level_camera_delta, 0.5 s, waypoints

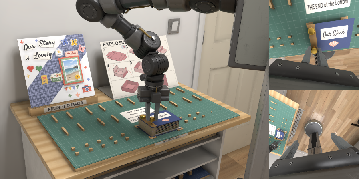R 605 130 1012, 0 100 0, 95 0 -30, 110. L 83 517 1036, 0 100 0, 98 0 19, 21. Base. Camera 1448, 1 37 93, 100 -3 0

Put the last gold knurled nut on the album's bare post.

R500500500 L500502500500373500491 B500500500
